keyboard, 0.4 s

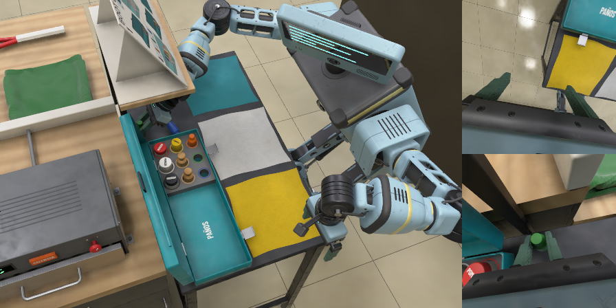R -252 1237 932, -66 71 -26, -37 0 93, 26. L 266 1049 467, 0 100 0, -35 0 94, 110. Base. Camera 1278, 4 83 56, 100 -5 0

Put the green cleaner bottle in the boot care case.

R> d20 r16 w19 x6
